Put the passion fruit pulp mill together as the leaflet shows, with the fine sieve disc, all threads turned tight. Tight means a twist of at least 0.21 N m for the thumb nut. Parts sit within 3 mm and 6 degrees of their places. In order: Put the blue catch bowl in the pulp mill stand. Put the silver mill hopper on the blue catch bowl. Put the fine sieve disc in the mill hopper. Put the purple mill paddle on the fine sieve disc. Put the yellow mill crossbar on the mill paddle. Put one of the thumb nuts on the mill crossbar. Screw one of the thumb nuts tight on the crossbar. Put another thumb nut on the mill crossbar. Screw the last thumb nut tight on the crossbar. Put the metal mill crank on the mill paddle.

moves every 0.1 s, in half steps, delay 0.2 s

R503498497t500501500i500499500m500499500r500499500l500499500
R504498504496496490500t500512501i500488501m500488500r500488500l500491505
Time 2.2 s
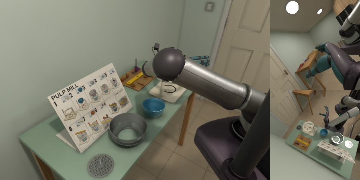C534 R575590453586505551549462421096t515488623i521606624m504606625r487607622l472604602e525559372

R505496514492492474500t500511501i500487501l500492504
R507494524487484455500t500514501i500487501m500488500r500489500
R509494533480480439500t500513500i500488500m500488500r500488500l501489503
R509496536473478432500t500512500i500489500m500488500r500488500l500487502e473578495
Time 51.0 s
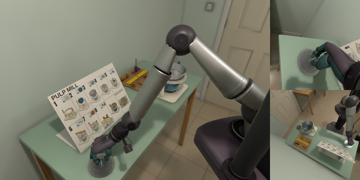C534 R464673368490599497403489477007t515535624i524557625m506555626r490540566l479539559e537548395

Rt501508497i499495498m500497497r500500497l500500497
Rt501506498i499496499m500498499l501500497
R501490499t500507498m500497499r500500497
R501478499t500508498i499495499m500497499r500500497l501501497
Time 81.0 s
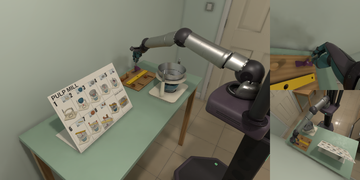C534 R504653583495599513459486590000t515541623i524559626m506550623r490540561l479540555e565573483

R501436499t502515494i498488495r500501498l500501498
R501456499t502517493i497487495m500498499l500501498
R503472500t502516493r499501498
Ri497487495r499501499l500501499
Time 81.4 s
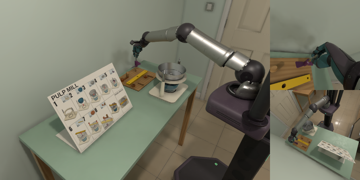C534 R504642583495599513459486590000t515541624i524559625m505550623r490540558l479540553e566567482

Ri498486495
hold
Rt503516494r500502499
hold
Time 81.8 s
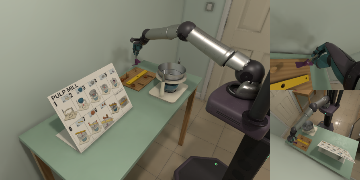C534 R504639583495599513459486590000t514541623i524559625m505550623r490541557l478541551e567565482

Rt504516494i497490497m500495498
R505488485
R508472462
R511450431501502501500
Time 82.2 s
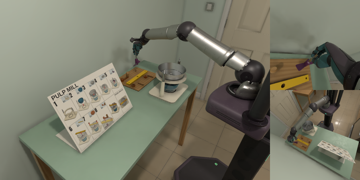C534 R504639583495599513459486590000t513542623i525559626m505550623r490543556l478541551e567565482

R514436408t503516494i497488496m500495498
R520428394
R525426390500504500500
R532428389
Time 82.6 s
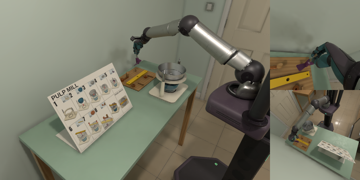C534 R505633574494599514460485590000t514543623i525559626m506549623r490543556l478541551e566554473

R542434388500504500500
R554442389t503517493i496487496m500494497
R567450391500504500500
R577458395
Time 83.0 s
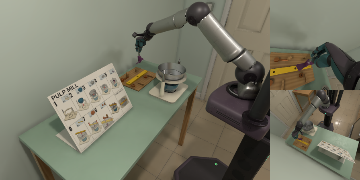C534 R509621556494599514462485591000t515543623i525559626m506549624r490543556l478541551e569538455

R585464398499504501500
R594466407
R602464415500502500500
R609460426500502500500
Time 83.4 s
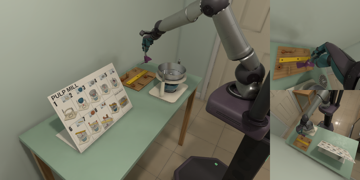C534 R523613536494599515464484592000t516542624i525561627m506548623r490543556l478541551e581523435

R614456437501504501500t500518493i497485495
R618454447
R621454458
R615474467500504500500
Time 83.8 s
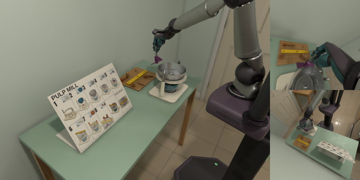C534 R540606523493599516465483592000t516542624i525561627m507548623r490543556l478541551e597514423

R602510473
R578548480
R545574489501502499500
R521582496
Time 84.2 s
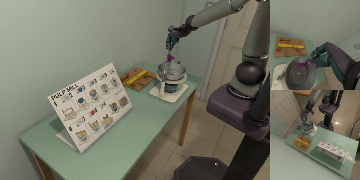C534 R557602518492598516467482593000t516542624i525560627m507548623r490543556l478541551e610510419

R507574499500502500500
R503556500
R503534500
R503516500t499517492i497486495m499495497
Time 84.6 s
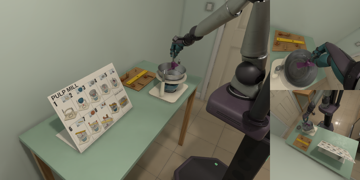C534 R563616516493598516468482593000t516542624i525560627m507548623r490543556l478541551e602512422

hold
Rt499518492i497485495m499494497
hold
hold
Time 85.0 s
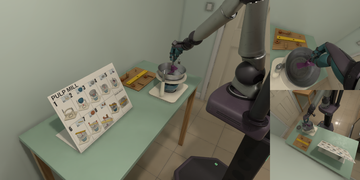C534 R563620516493598516468483593000t515542624i525560627m506548623r490543556l478541551e600513423

R504498499500500508500t502519492
R504498499500500517500
R507498499500500517500
R506498500498500513500
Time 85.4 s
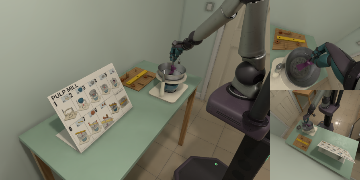C534 R562620516491598516468482593000t515542624i526558626m506548624r490543556l478541551e602512424

R503498500500500506500
hold
R503498500
hold
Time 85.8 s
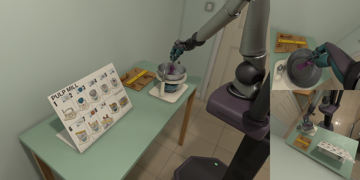C534 R563620516484598515470480593000t515542624i526558626m506548624r490543556l478541551e604511427

hold
R504508499
R503516497
R503518500
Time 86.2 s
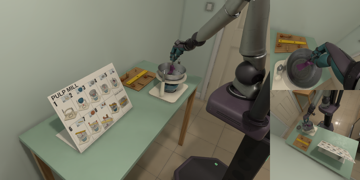C534 R563620516484597516470480593000t515542624i526558626m506548624r490543556l478541551e604512427

R501514501
R500508500
R500504497
R501502496
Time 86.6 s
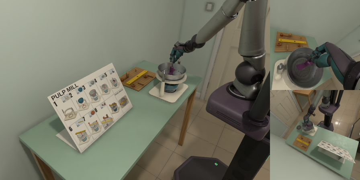C534 R563623516484597516470480593000t515542624i526558626m506548624r490543556l478541551e601512428

R506500497
R507500502
R506502503
R503502503
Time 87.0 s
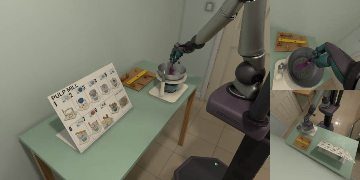C534 R563623516484597516470480593000t515542624i526558626m506548624r490543556l478541551e601513428

R499502501
R500502500
R501504499
R504504499
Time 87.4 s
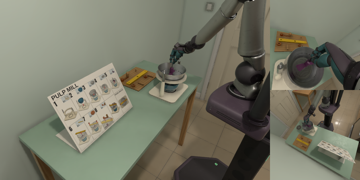C534 R562624516484597516470480593000t515543624i526558626m506548624r490543556l478541551e600513428

hold
hold
hold
R503516500
R503530500
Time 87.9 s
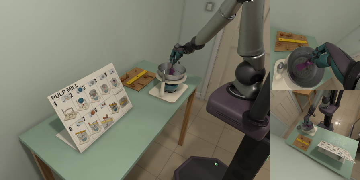C534 R563625516484597516470480593000t515543624i526558626m506548624r490543556l478541551e600513429

R503540500
R503536500
R506524500
R506514500
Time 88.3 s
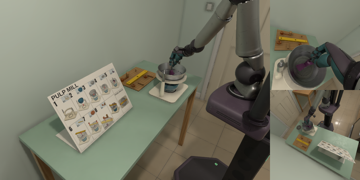C534 R563629516484597516470480593000t515543624i526558626m506548624r490543556l478541551e596515431

hold
hold
hold
R506500500
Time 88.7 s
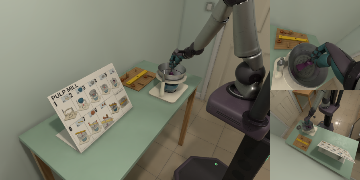C534 R563632516484597516470480593000t515543624i526558626m506548624r490543556l478541551e592516433

R508500500
hold
hold
hold
hold
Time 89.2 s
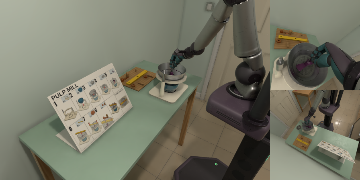C534 R564632516484597516470480593000t515543624i526558626m506548624r490543556l478541551e592516433

Rt502515494i496489496m499496498
Rt501503498i497496498m500505500r500498503l500500502
Rt500490501i498505499m500515502r500499505l500499503
Rt500485501i499508499m500513501r500498506l501498507
Rt500484501i499507499m501516502
Rt500491501i498503499m501514502r500500502
Rt500497500m501513502r500500502l500500502
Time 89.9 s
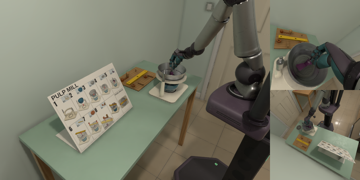C534 R564632516484597516470480593015t515532624i526567626m506558624r490541562l479540556e592516433

Ri497498499m501510502r500499503
Ri498497499m501505501r500499503
Ri500498500m500496500
Rm499494499
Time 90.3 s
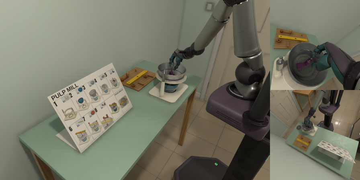C534 R564632516484597516470480593028t515527624i523568625m507572626r490540565l478539559e592516433

hold
hold
R499500504m500499500
R497500508
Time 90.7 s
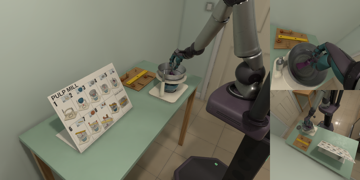C534 R564632516484597516470480593025t515527624i523567625m506567625r490540566l479539559e592516433

hold
hold
R503498500
hold
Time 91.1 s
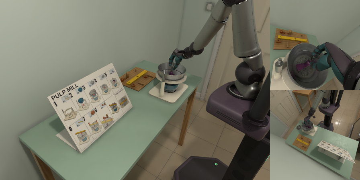C534 R563632517484597516470480593024t515527624i523566625m506566625r490540566l479539559e592516434

hold
Rt500505500i500490500m500490500
hold
Ri500495500m500495500
Rt500504500i500499500m500498500
Rt500504500m500499500
